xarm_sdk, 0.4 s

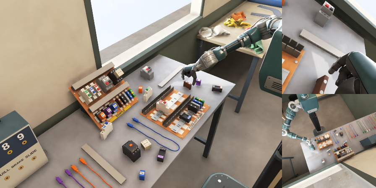R 515 -213 54, 0 -1 -100, 99 -12 0, 42, tips 15 8 124, 15 85 125, 7 44 75, -10 40 66, -21 39 59. Base. Camera 10 781 883, 51 -56 -65, -76 -65 -3
arm.set_servo_cartesian([514.9, -212.7, 53.7, 180.0, 0.4, 82.9])
arm.set_gripper_position(370)
arm.move_thumb(14.9, 7.7, 124.1)
arm.move_index(14.9, 85.3, 125.3)
arm.move_middle(6.6, 43.7, 74.6)
arm.move_ring(-9.5, 40.0, 66.3)
arm.move_little(-21.3, 39.0, 59.4)
base.move(0.0, 0.0, 0.0)

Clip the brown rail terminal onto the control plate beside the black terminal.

arm.set_servo_cartesian([515.0, -212.4, 38.5, 179.9, 0.4, 83.0])
arm.set_gripper_position(371)
arm.move_thumb(15.0, 7.7, 124.2)
arm.move_index(15.0, 85.5, 125.3)
arm.move_middle(6.6, 43.7, 74.7)
arm.move_ring(-9.5, 40.5, 66.0)
arm.move_little(-20.9, 39.1, 58.9)
base.move(0.2, 0.0, 0.0)
